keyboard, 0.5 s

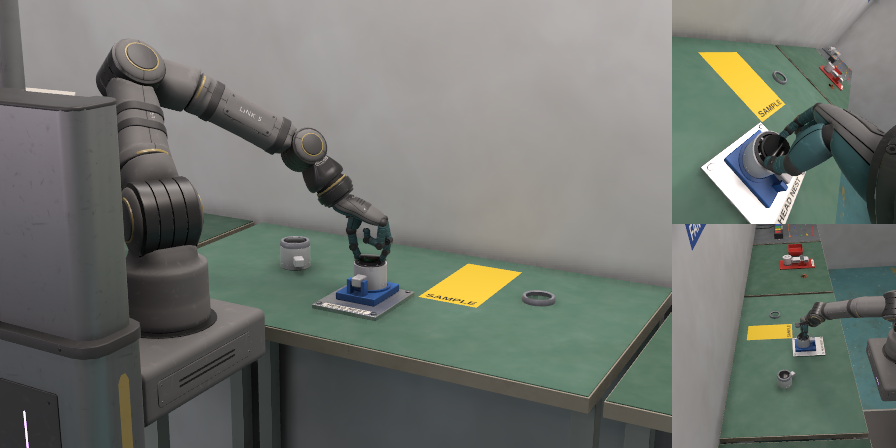R 58 516 1659, 5 99 14, 94 0 -34, 20, tips 13 16 105, 12 61 105, 5 38 54. Base. Camera 598, 0 27 96, 100 0 0

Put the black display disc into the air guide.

> f3 s1 i9 l3 x15
